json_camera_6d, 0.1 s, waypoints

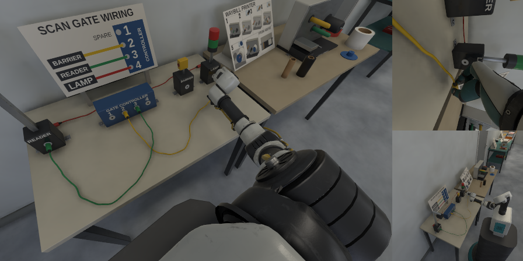R 158 -243 888, 55 2 83, -64 -64 43, 2, tips 15 34 124, 16 59 126, 7 44 66, -9 40 58, -21 39 53. Base. Head -40 52. Camera 612, 3 -58 -81
{"arm": {"position": [0.158, -0.243, 0.888], "rotation": [-0.539, 0.770, 0.342, -0.637, -0.638, 0.433], "gripper": 0.002, "thumb": [0.015, 0.034, 0.124], "index": [0.016, 0.059, 0.126], "middle": [0.007, 0.044, 0.066], "ring": [-0.009, 0.040, 0.058], "little": [-0.021, 0.039, 0.053]}, "base": [0.000, 0.000, 0.000], "head": [-0.696, 0.902]}

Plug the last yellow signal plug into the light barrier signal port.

{"arm": {"position": [0.154, -0.249, 0.874], "rotation": [-0.546, 0.763, 0.346, -0.621, -0.646, 0.444], "gripper": 0.000, "thumb": [0.016, 0.047, 0.120], "index": [0.018, 0.045, 0.121], "middle": [0.007, 0.044, 0.064], "ring": [-0.010, 0.040, 0.058], "little": [-0.021, 0.040, 0.052]}, "base": [0.000, 0.000, 0.000], "head": [-0.682, 0.904]}
